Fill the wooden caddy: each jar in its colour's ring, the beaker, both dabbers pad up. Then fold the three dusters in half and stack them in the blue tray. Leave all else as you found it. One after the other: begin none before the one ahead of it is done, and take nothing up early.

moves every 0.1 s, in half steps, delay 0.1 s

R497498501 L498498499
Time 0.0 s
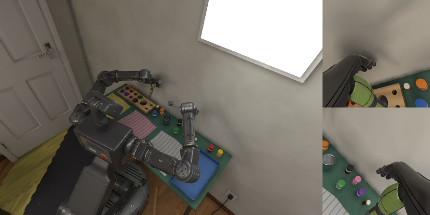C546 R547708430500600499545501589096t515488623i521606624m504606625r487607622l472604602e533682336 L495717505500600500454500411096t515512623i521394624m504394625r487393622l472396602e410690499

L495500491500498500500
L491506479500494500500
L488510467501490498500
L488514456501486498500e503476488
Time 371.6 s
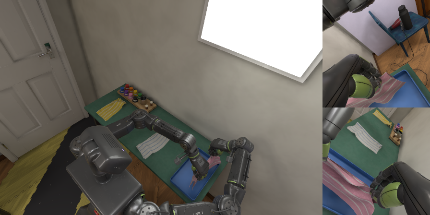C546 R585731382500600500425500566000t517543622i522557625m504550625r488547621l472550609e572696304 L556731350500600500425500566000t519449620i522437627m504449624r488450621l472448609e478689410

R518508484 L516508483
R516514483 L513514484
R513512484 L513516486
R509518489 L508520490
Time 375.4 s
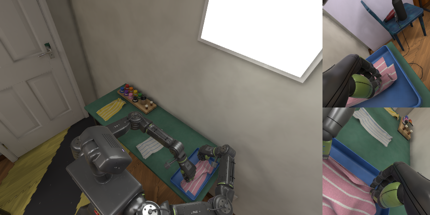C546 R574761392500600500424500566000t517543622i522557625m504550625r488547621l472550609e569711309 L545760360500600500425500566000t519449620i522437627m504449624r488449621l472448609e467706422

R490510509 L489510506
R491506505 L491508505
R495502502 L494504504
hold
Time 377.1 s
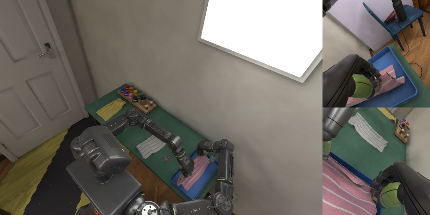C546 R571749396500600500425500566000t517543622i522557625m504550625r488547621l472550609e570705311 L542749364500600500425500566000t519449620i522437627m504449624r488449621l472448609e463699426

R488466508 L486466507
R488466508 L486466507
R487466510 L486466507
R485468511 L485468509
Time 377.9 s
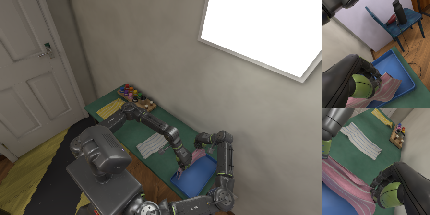C546 R565736401500600500425500566000t517543622i522557625m504550625r488547621l472550609e569700316 L536736369500600500425500566000t519449620i522437627m504449624r488449621l472448609e458693431

R479476515 L479474515
R478476517 L478478517
R477480519 L475482518
R474486521 L473486519
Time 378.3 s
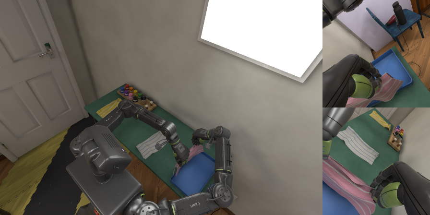C546 R561732404500600500425500566000t517543622i522557625m504550625r488547621l472550609e568698319 L532732372500600500425500566000t519449620i522437627m504449624r488449621l472448609e453691434

R473494523 L472492521e474494515
R471496522 L471498522
R474498521 L472498521
R472498521 L472498521
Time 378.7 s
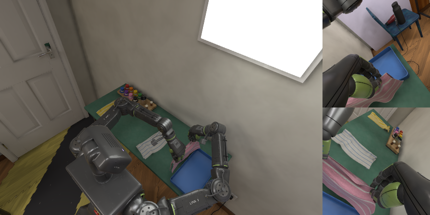C546 R556731409500600500425500566000t517543622i522557625m504550625r488547621l472550609e567698323 L527731377500600500425500566000t519449620i522437627m504449624r488449621l472448609e447691437

R474498521e491496520 L472498521
R473500523e491494522 L472500521
R471502522e490498524 L472502521
R474504521e490504519 L472506521
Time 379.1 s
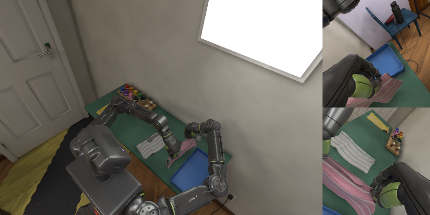C546 R550732414500600500425501566000t517543622i522557625m504550625r488547621l472550609e565697328 L521731382500600500425500566000t519449620i522437627m504449624r488449621l472448609e440692440

R474508520e490502518 L474510520
R476510520 L474510520
R477512519 L475512518
R484518513 L482518512
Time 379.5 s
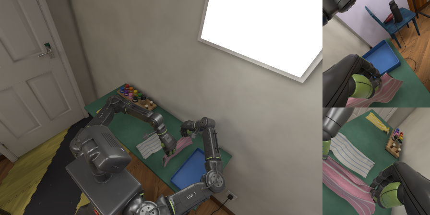C546 R545734418501600500425501566000t517543622i522557625m504550625r488547621l472550609e563698332 L516734386500600500425500566000t519449620i522437627m504449624r488449621l472448609e434694443

R491524505 L491526505
R501530498 L499530497
R508530492 L506530492
R512528488 L510530487
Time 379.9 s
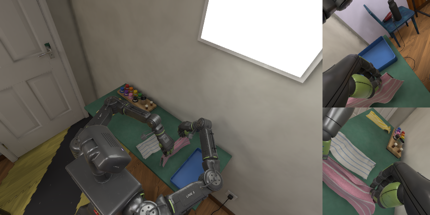C546 R543740420501600500425501566000t517543622i522557625m504550625r488547621l472550609e563701331 L514740388500600500425500566000t519449620i522437627m504449624r488449621l472448609e433697443

R513526486 L513526484
R515522485 L516524483
R519520482 L517522481e523504492
R519516480 L519518480
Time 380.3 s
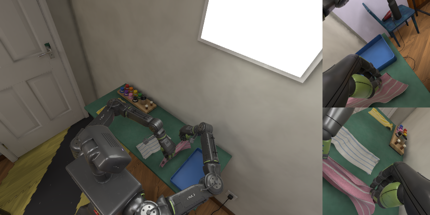C546 R547746417501600500425500566000t517543622i522557625m504550625r488547621l472550609e564704328 L517746385500600500425500566000t519449620i522437627m504449624r488449621l472448609e437700441

R521514481 L522514479
R522512479 L523512477
R523510477 L523510477
R523504477 L523508475
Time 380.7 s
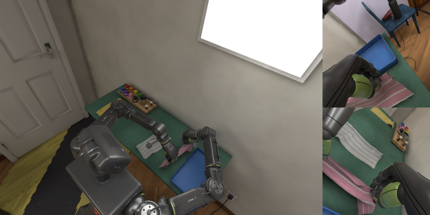C546 R552750412500600500425500566000t517543622i522557625m504550625r488547621l472550609e566706324 L522749381500600500425500566000t519449620i522437627m504449624r488449621l472448609e443701439

R522502479 L523504475
R519500480 L520502478
R518500484 L517500481
R514500487e504496491 L514500482
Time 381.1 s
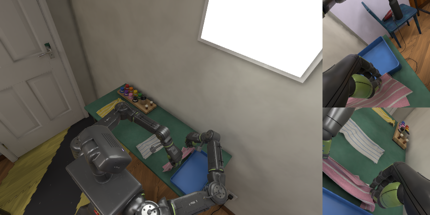C546 R557751407500600500425500566000t517543622i522557625m504550625r488547621l472550609e567707320 L528750376500600500425500566000t519449620i522437627m504449624r488449621l472448609e449702436

R512500488e504494491 L512500488
R506496492 L506498492
R501496498
L499498497
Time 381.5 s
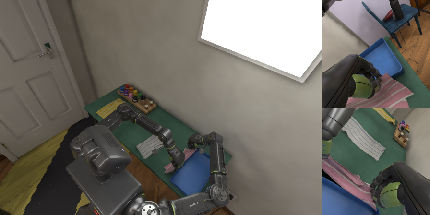C546 R559751406500600500425500566000t517543622i522557625m504550625r488547621l472550609e568706319 L530751374500600500425500566000t519449620i522437627m504449624r488449621l472448609e451702435

hold
hold
hold
R502498496 L502498494
R506498492 L507498490
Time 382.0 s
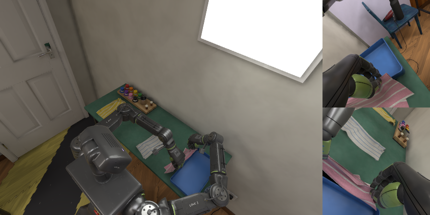C546 R559751406500600500425500566000t517543622i522557625m504550625r488547621l472550609e568706319 L530751374500600500425500566000t519449620i522437627m504449624r488449621l472448609e452702434

R512498488 L512498488
R515498485 L514498487
R516498483 L515496485
R516496483 L516496483
